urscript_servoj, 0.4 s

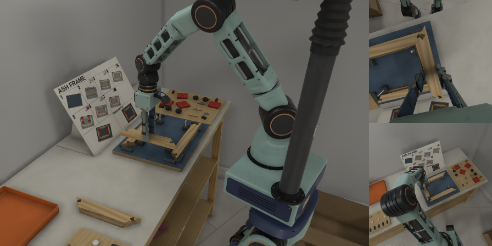R joints -35 32 -33 109 25 46 -28, 489 73 107, 0 1 -100, -27 96 1, 35. Torso joints 401. Base. Camera -246 847 772, 51 -70 -50, -79 -61 4
servoj([-0.6149, 0.5628, -0.5825, 1.8984, 0.4353, 0.8033, -0.4821])
rq_move(190)
set_torso([0.401])
set_base([0.000, 0.000, 0.0000])

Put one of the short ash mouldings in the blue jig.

servoj([-0.5688, 0.6255, -0.5356, 1.9225, 0.4790, 0.7226, -0.5236])
rq_move(205)
